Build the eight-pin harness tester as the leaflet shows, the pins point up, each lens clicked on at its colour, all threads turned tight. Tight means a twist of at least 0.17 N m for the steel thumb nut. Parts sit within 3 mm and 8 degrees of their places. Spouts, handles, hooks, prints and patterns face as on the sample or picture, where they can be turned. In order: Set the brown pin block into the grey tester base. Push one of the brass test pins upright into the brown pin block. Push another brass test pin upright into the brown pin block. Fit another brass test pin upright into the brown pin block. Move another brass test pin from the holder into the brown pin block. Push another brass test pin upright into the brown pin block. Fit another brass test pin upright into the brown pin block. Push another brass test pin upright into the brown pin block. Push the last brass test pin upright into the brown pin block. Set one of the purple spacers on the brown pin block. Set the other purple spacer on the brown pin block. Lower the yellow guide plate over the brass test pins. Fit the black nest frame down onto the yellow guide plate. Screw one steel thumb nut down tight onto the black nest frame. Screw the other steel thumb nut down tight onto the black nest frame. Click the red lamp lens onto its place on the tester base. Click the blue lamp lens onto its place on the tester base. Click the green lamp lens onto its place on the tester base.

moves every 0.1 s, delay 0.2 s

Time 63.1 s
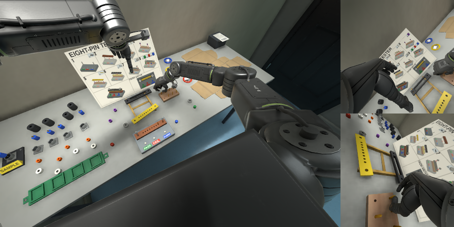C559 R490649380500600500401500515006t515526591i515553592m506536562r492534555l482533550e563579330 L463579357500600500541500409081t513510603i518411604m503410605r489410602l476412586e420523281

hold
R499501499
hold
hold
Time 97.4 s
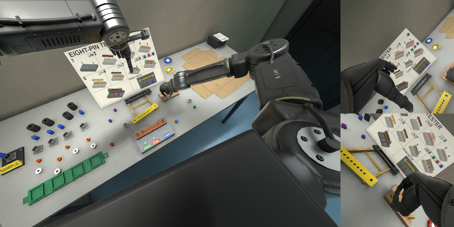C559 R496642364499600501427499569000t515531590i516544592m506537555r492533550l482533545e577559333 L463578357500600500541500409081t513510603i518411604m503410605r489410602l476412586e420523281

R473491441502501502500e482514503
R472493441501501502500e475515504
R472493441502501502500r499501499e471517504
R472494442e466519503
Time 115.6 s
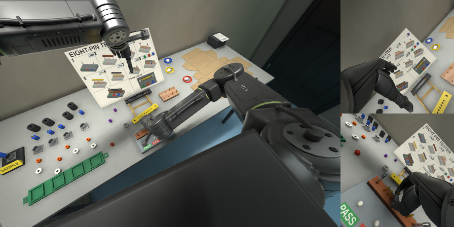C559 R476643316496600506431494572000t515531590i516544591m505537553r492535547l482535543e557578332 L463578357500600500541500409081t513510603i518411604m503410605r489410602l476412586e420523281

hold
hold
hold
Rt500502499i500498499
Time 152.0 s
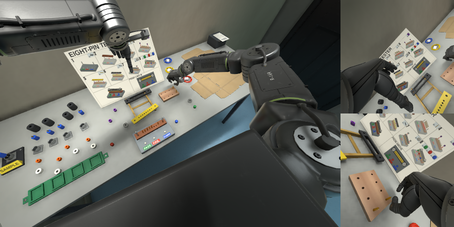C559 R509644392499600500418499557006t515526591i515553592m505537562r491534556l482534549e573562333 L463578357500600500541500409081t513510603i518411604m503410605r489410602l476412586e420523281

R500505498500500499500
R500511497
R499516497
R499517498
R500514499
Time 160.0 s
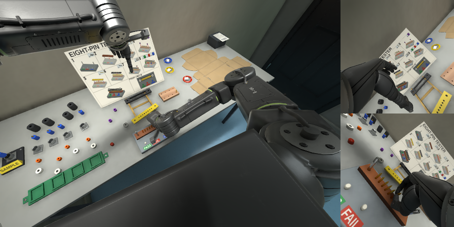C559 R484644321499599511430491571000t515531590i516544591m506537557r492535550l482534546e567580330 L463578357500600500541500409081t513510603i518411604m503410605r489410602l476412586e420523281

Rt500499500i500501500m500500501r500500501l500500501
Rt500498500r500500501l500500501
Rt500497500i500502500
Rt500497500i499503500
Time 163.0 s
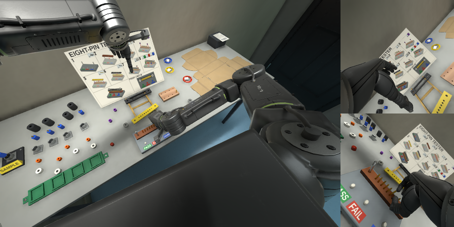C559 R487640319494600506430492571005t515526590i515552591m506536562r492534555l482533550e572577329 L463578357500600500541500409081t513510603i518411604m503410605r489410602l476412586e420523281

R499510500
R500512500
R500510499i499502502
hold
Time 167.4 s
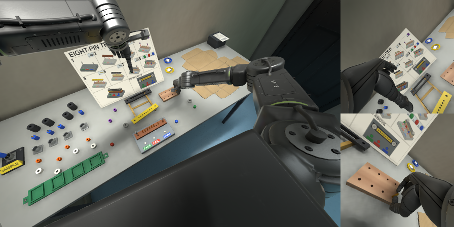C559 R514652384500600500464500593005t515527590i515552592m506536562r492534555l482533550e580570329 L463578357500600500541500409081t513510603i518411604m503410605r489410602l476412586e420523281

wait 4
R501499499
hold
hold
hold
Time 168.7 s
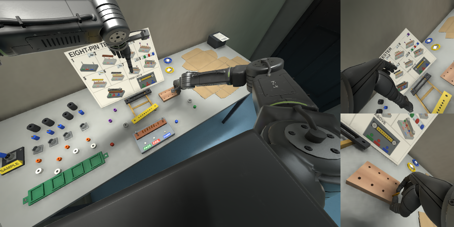C559 R515652384500600500464500593003t515528590i515550592m506536562r492534555l482533550e580570329 L463578357500600500541500409081t513510603i518411604m503410605r489410602l476412586e420523281

Ri501495499
Rt500503500i500495499
Rt500500499i500499499
Rt500503498i500498498m500500499r500500499l500500499
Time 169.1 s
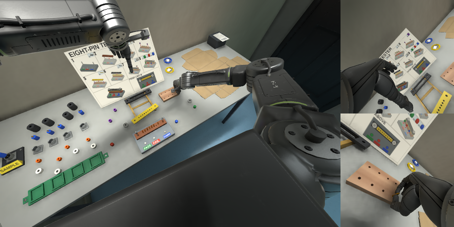C559 R515652384500600500464500593000t515530591i516545592m506536562r492534555l482533550e580570329 L463578357500600500541500409081t513510603i518411604m503410605r489410602l476412586e420523281

Rt501504497i501496497m500500497r500500497l501500498
Ri501496498
R499492498t501505498m500500497l501500498
R499481498500499500500m500500497r500500498l500500498e502488503
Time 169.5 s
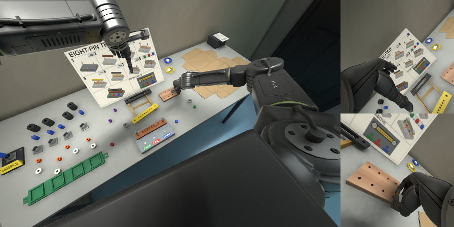C559 R515652384500600500464500593000t515531590i516544591m506536560r492534553l482533548e580570329 L463578357500600500541500409081t513510603i518411604m503410605r489410602l476412586e420523281

R496466492501496500500i500495498r500500498l500500498
R492453482501492501500m500500497r500500498l500500498
R486450469501488501500r500500498l500500498
R480455457501485501500
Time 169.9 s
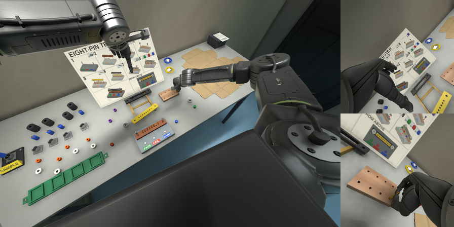C559 R514645383500600501462499592000t515531590i516544591m506536557r492534551l483533546e581567329 L463578357500600500541500409081t513510603i518411604m503410605r489410602l476412586e420522281

R475466447501482501500m500500498r499500498l500501499
R472476441501480501500e507490498
R471485437501478501500
R470491436501477502500t500504498m500501499r500501499l500501499
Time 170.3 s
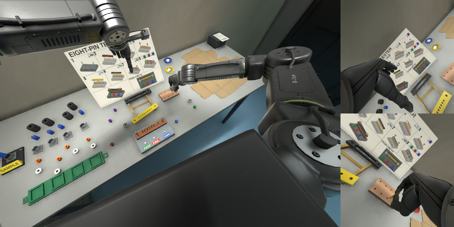C559 R507631369499600502446497584000t515531590i516544592m506536555r492534549l482533544e588560328 L463578357500600500541500409081t513510603i518411604m503410605r489410602l476412586e420522281

R470497435501477502500
R470502435501478502500
R470507436501480501500
R471512438501482501500e477516508
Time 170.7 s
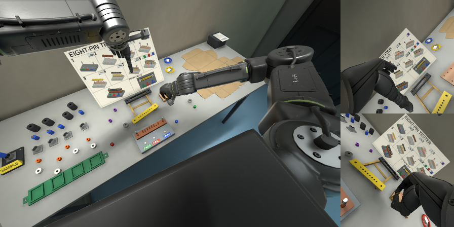C559 R498628347496600504426495567000t515531590i516544592m506537553r492534548l482534543e588560327 L463578357500600500541500409081t513510603i518411604m503410605r489410602l476412586e420523281

R474515446501486501500m500501499r500501499l500501499
R481518458500490501500
R488515473500494501500
R494509486
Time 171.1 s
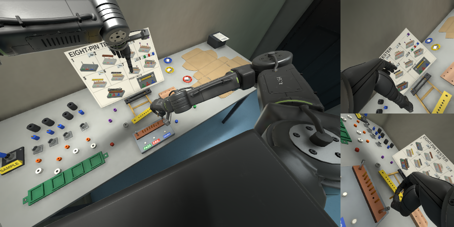C559 R488632328494600504414493551000t515531590i516544592m506538553r492535547l482535543e582565330 L463578357500600500541500409081t513510603i518411604m503410605r489410602l476412586e420523281

R498504494
hold
R500500499500499500500
R500499499
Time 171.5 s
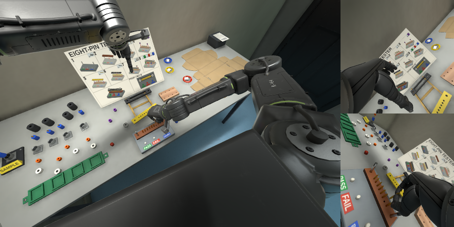C559 R486636323493600504413492548000t515531590i516544592m506538552r492535547l482535542e578569330 L463578357500600500541500409081t513510603i518411604m503410605r489410602l476412586e420523281

hold
hold
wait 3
R500506496
R501511494501501500500
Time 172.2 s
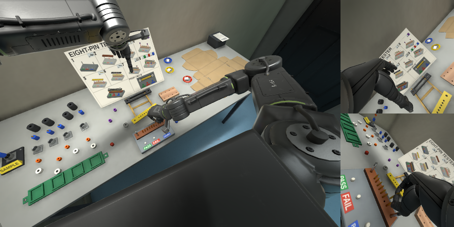C559 R486636323493600504412492547000t515531590i516544592m506538552r492535547l482535542e579569330 L463578357500600500541500409081t513510603i518411604m503410605r489410602l476412586e420523281

R501515494
R501514497
R500511500
R499508502
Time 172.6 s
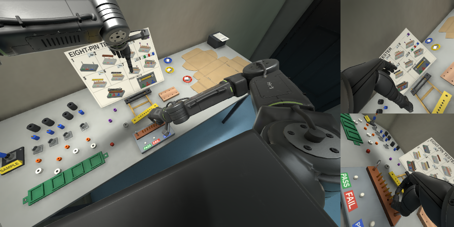C559 R487639322493600504413492548000t515531590i516544592m506538552r492535547l482535542e579572329 L463578357500600500541500409081t513510603i518411604m503410605r489410602l476412586e420523281

R498505502
R498503501
R499502501
R499501500
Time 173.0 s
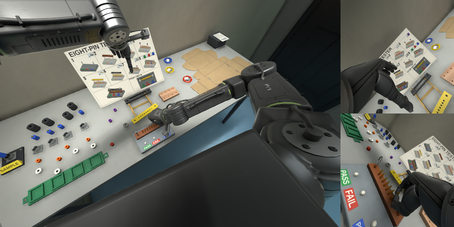C559 R486642322493600504413492548000t515531590i516544592m506538552r492535547l482535542e578574329 L463578357500600500541500409081t513510603i518411604m503410605r489410602l476412586e420523281

hold
R500501499
hold
hold
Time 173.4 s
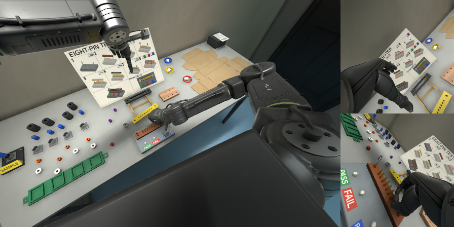C559 R486643323493600505413492548000t515531590i516544592m506538552r492535547l482535542e578574329 L463578357500600500541500409081t513510603i518411604m503410605r489410602l476412586e420523281

hold
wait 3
R500500499
Rt500504499i501495497r500501500
hold
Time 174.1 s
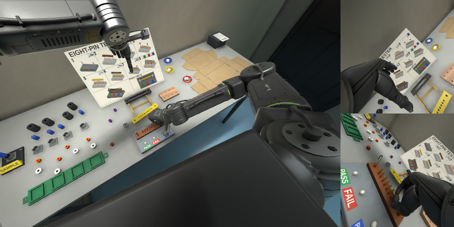C559 R486643323493600505413492548000t514531590i516544592m506538552r492535547l482535542e578574329 L463578357500600500541500409081t513510603i518411604m503410605r489410602l476412586e420523281

hold
R500502499
R500504499
R500504499
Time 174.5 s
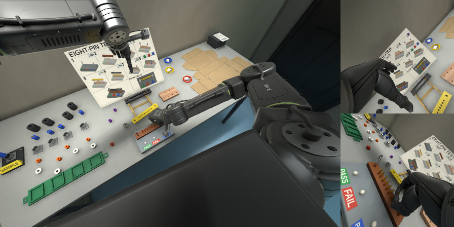C559 R486643323493600505413492548000t514531590i516544591m506538552r492536547l482535542e578574329 L463578357500600500541500409081t513510603i518411604m503410605r489410602l476412586e420523281

hold
hold
hold
Rt501502499i501497498
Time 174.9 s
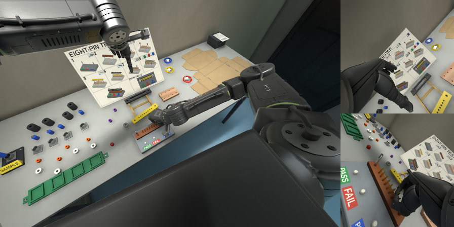C559 R486644323493600505413492548000t514531590i516544591m506538552r492536547l482535542e578575328 L463578357500600500541500409081t513510603i518411604m503410605r489410602l476412586e420523281

Rt500500501i500499500
Rt500499500i500501500
Rt500498500i500502500
Rt500497500i500503500
Rt500497500i499503500
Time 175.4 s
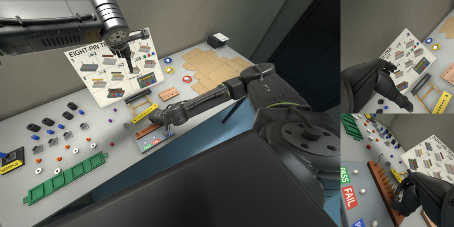C559 R486644323493600505413492548000t514530590i516544592m506538552r492536547l482535542e578575328 L463578357500600500541500409081t513510603i518411604m503410605r489410602l476412586e420523281

R499500499t500496500i499506500m500499504r500498502l500499503
Rt500498500m500499505r500497503
Rr500499504l501498505
Rt501501500i500502500m499500505r500500503l500499502
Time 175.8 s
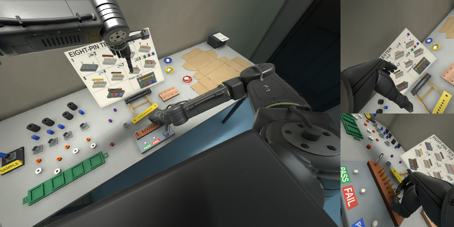C559 R486645323493600505413492548004t514527590i515548591m506538553r492536547l482535543e578575328 L463578357500600500541500409081t513510603i518411604m503410605r489410602l476412586e420523281

R500494498m499500505r500500502
R500485498r500500502l500500501
R502480497m500500502e504486504
R507481496m500500501r500500502
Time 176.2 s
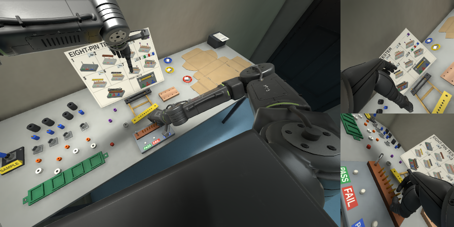C559 R486644323493600505413492548006t515526590i515552591m505537560r492534551l482533547e578575328 L463578357500600500541500409081t513510603i518411604m503410605r489410602l476412586e420522281

R510488495l500500501
R509495494r500500502l500500501
R507500495499500500500l500500501
Rr500500502l500500501
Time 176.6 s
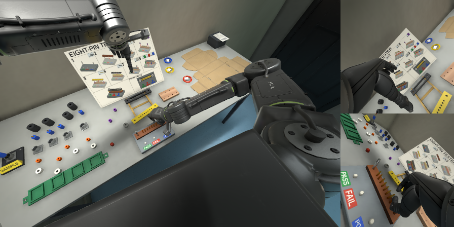C559 R488638322493600505413492548005t515527590i515553591m505537562r492534553l482533548e580571329 L463578357500600500541500409081t513510603i518411604m503410605r489410602l476412586e420523281

Rl501500502
hold
hold
hold
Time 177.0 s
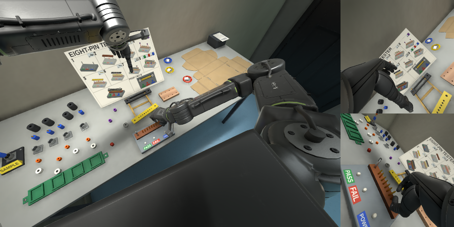C559 R490639321493600504413492548005t515527590i515553591m505537562r492534556l482533550e582571328 L463578357500600500541500409081t513510603i518411604m503410605r489410602l476412586e420523281

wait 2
R499502499
R499505500
R499508499
R498510499
R498511498
R498513499
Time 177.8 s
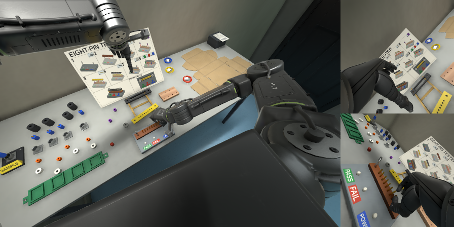C559 R490640321493600504413492548005t515527590i515552591m505537562r492534556l482533550e581572328 L463578357500600500541500409081t513510603i518411604m503410605r489410602l476412586e420523281

R499510499i499501502
R500507499500500500500
Ri499503505
hold
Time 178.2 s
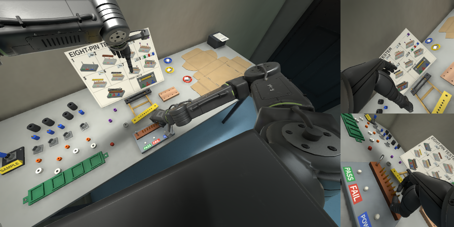C559 R489643322493600504413492548004t515527590i516550588m505537562r492534556l482533550e580574328 L463578357500600500541500409081t513510603i518411604m503410605r489410602l476412586e420523281

Ri498505506
Ri498506507
Lr500501500
Ri498507508 Li501500500m501500500r500517501l501507503
Ri498508508 Li502500500r501544489l503531505
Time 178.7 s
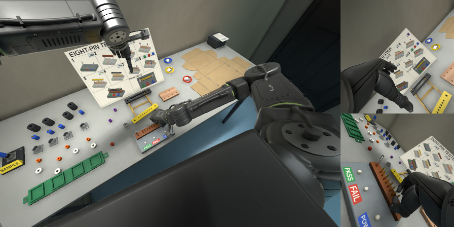C559 R489643322492600504413491548004t515527590i516550588m505537562r492534556l482533550e581574328 L463578357500600500541500409081t513510603i518411604m503410605r489410602l476412586e420523281

Ri498509508 Lm502500500r502554464l506551489
Ri497509508 Lr502539455l505547465
Ri497510507 Lr501515464l503525460
Ri497510507 Ll501506475
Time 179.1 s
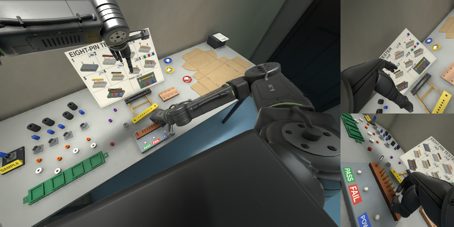C559 R489642322492600504413491548004t515527590i515550590m505537562r492534556l482533550e581574328 L463578358500600500541500409081t513510603i519411604m505410605r491461582l479453586e420523282

Ri497510507 Ll500499491
hold
Lr500499499
L498500499t500497501i500506501m500503500l500500499
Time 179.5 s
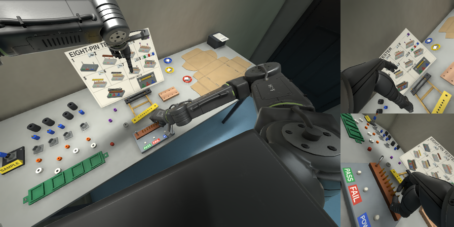C559 R489642322492600504413490548005t515527590i515552591m505537562r492534556l482533550e581574328 L463578358500600500541500409081t513511603i520411604m505410605r491467556l482468552e420523282

L490504498500502500500t500492501i500511501m500508500
L479510497500504500500t500489501i500514501m500512500
L466519495500509500500t500488500i500512500m500512500
L457527494500512500500t500489500i500511500m500512500
L452534493500516500500t500488500i500511500m500512500e461521478
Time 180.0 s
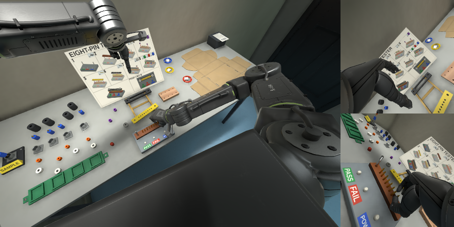C559 R488642322491600504413490548005t515527590i515552591m505537562r492534556l482533550e580574328 L460579357500600500539500408072t513504605i520421605m505418605r491466555l482467551e417524281

R501507499 L451538493500519500500t500486500i500511500m500512500e462523476
R502499500 L454541494500521500500t500488500i500505500m500511500e466524476
R505488501500501498500 L458543494500522500500t500496500i500504500m500505500
R515478508499504498500 L463545495500522500500t500497500m500504500
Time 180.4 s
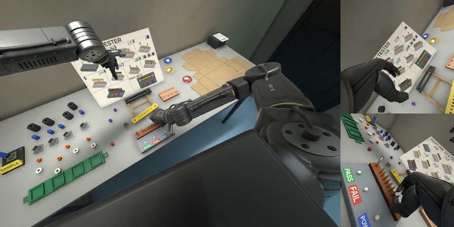C559 R489642322491600504413490548005t515527590i515552591m505537562r492534556l482533550e581574328 L445590355500600500523500403043t513490605i520435606m505432605r491466555l482467551e405530274

R527471515499508498500 L467547494500522500500t500497499i500504499m500502499
R540471521499511498500i501495496e538469488 L472549494500521500500t501482496i499510498m500509497r500500498l501500498
R548475524499513498500i502492494 L476551494501521500500t500498500i500502500m500501500r501500500l500500499
R552480526498515498500 L479555495501521500500t500503501i501498501m500499501
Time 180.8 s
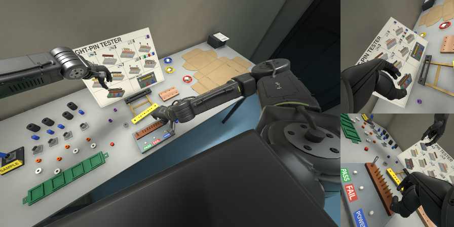C559 R493636324494600504415493551009t515527590i513561598m505537562r492534556l482533550e586569327 L432605353500600499497499400032t513483604i520439605m505439605r491466555l482467551e397540266

R553485528497517498500 L481559496501520500500m500496502r500500501l500500501
R553488529498517497500 L485560497500518500500
R553489529498517497500 L489557498500515500500i500499500e510544504
R552490527499515498500 L494548498501511500500e511537505
